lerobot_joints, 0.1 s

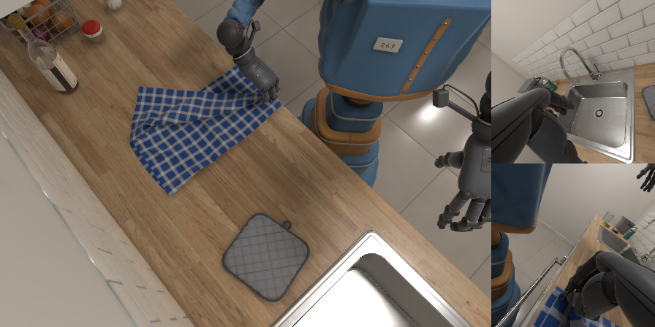R joints -47 19 51 141 88 -87 -53, 161 -350 61, 0 14 -99, 68 73 10, 0, tips 15 47 120, 24 56 124, 6 57 124, -13 51 121. L joints 102 5 -70 77 58 -99 65, 563 -26 365, 1 0 -100, -100 0 -1, 96, tips 17 13 122, 29 -105 124, 6 -107 125, -18 -107 121. Torso joints 448. Camera 784 -379 990, -38 -2 -92, -6 100 0
{"right_j1.pos": -47.0, "right_j2.pos": 19.2, "right_j3.pos": 51.4, "right_j4.pos": 141.2, "right_j5.pos": 88.0, "right_j6.pos": -86.8, "right_j7.pos": -53.4, "right_grip.pos": 0, "right_thumb_x.pos": 15.2, "right_thumb_y.pos": 46.7, "right_thumb_z.pos": 119.6, "right_index_x.pos": 24.3, "right_index_y.pos": 56.0, "right_index_z.pos": 123.6, "right_middle_x.pos": 5.6, "right_middle_y.pos": 56.7, "right_middle_z.pos": 124.2, "right_ring_x.pos": -12.9, "right_ring_y.pos": 51.2, "right_ring_z.pos": 121.3, "left_j1.pos": 101.7, "left_j2.pos": 4.8, "left_j3.pos": -69.9, "left_j4.pos": 77.2, "left_j5.pos": 58.2, "left_j6.pos": -98.5, "left_j7.pos": 64.8, "left_grip.pos": 100, "left_thumb_x.pos": 16.8, "left_thumb_y.pos": 12.7, "left_thumb_z.pos": 121.6, "left_index_x.pos": 28.9, "left_index_y.pos": -104.9, "left_index_z.pos": 123.9, "left_middle_x.pos": 5.6, "left_middle_y.pos": -107.0, "left_middle_z.pos": 124.9, "left_ring_x.pos": -18.0, "left_ring_y.pos": -107.1, "left_ring_z.pos": 121.4, "t1.pos": 447.6}

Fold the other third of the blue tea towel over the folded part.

{"right_j1.pos": -45.4, "right_j2.pos": 18.6, "right_j3.pos": 45.8, "right_j4.pos": 141.2, "right_j5.pos": 82.1, "right_j6.pos": -84.6, "right_j7.pos": -52.8, "right_grip.pos": 0, "right_thumb_x.pos": 21.7, "right_thumb_y.pos": 74.1, "right_thumb_z.pos": 103.3, "right_index_x.pos": 22.4, "right_index_y.pos": 36.0, "right_index_z.pos": 113.5, "right_middle_x.pos": 5.6, "right_middle_y.pos": 44.1, "right_middle_z.pos": 118.1, "right_ring_x.pos": -13.1, "right_ring_y.pos": 51.5, "right_ring_z.pos": 121.3, "left_j1.pos": 101.7, "left_j2.pos": 4.8, "left_j3.pos": -70.0, "left_j4.pos": 77.2, "left_j5.pos": 58.2, "left_j6.pos": -98.5, "left_j7.pos": 64.8, "left_grip.pos": 100, "left_thumb_x.pos": 16.7, "left_thumb_y.pos": 12.7, "left_thumb_z.pos": 121.6, "left_index_x.pos": 29.0, "left_index_y.pos": -106.6, "left_index_z.pos": 123.6, "left_middle_x.pos": 5.6, "left_middle_y.pos": -106.6, "left_middle_z.pos": 124.8, "left_ring_x.pos": -18.3, "left_ring_y.pos": -106.5, "left_ring_z.pos": 121.5, "t1.pos": 447.6}
